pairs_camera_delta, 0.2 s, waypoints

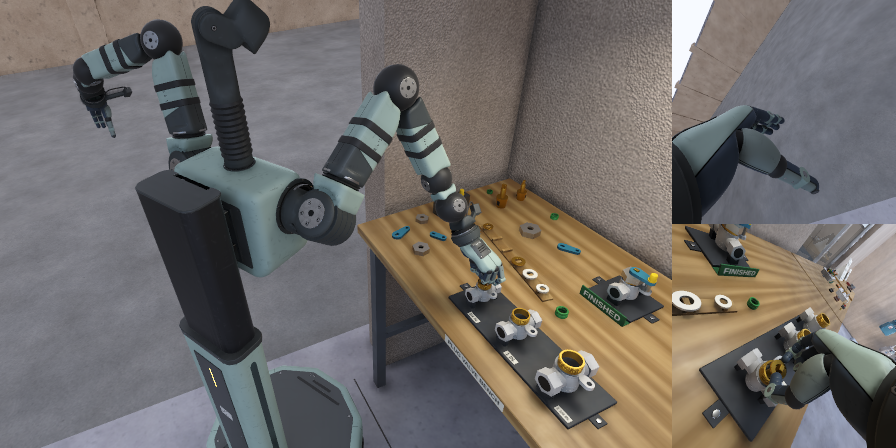R 354 133 1032, 15 77 62, 59 43 -68, 10, tips 15 22 91, 15 54 92, 6 37 53, -8 36 47. L -684 -287 1323, 5 80 60, 56 47 -68, 81, tips 13 10 103, 18 -89 104, 3 -89 105, -11 -90 102. Base. Camera 810, -7 -81 -58

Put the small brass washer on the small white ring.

R: position x=+1 y=+5 z=+4 rotation rx=+0.2 ry=-0.2 rz=-0.2 grip=-10 thumb thumb_x=+0 thumb_y=+5 thumb_z=-2 index index_x=+1 index_y=-7 index_z=-3 middle middle_x=+0 middle_y=+0 middle_z=+0 ring ring_x=+0 ring_y=-1 ring_z=+0 | L: position x=+0 y=+0 z=+0 | base forward=+0 left=+0 turn_left=+0.0
